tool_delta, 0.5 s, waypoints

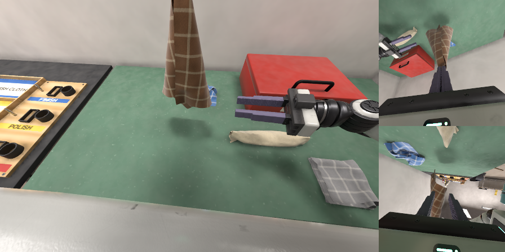R 150 284 275, -93 19 30, -31 0 -95, 44. L -22 15 320, 27 81 52, -90 2 44, 2. Base. Head 6 54. Camera 1268, 0 81 58, 100 0 0

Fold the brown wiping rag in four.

R500503506503500501498 L501500501480505469498 B500500500
